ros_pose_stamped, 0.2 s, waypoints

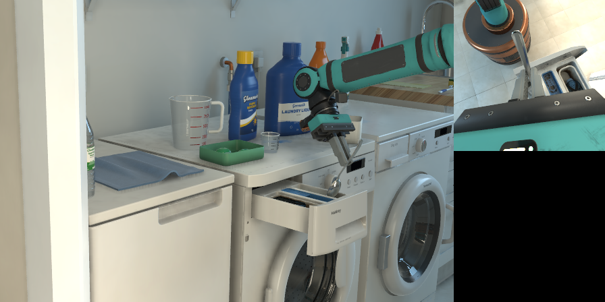R 525 -399 889, -29 58 -76, 84 53 9, 8. Camera 950 1215 1294, -8 -97 -23, -100 7 3
pose: {position: {x: 0.5249, y: -0.3993, z: 0.8891}, orientation: {x: -0.440, y: -0.830, z: -0.200, w: 0.280}}
gripper: {position: 0.0077}

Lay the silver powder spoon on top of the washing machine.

pose: {position: {x: 0.5259, y: -0.4016, z: 0.8944}, orientation: {x: -0.458, y: -0.792, z: -0.242, w: 0.321}}
gripper: {position: 0.0003}
